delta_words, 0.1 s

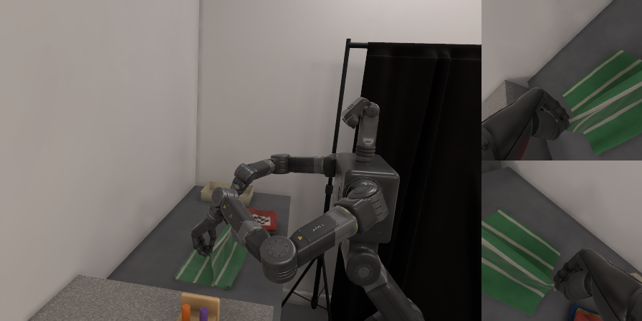R -19 624 1332, 21 98 -5, -95 22 23, 0, tips 14 39 124, 22 49 125, 4 48 125, -13 47 122, -28 49 110. L -83 624 1079, 21 98 -5, 95 -22 -24, 0, tips 16 -40 124, 21 -52 126, 7 -50 127, -13 -47 122, -28 -49 109. Base. Camera 760, 1 26 97, 100 -6 0

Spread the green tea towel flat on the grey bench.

R left 15 down 13 away 3 tipnear 1t505537480i496478489m501490494r500500500l500500500 L left 15 down 13 away 4 tipright 1t503466481i498521490m498513493r500500500l500500500 B500500500
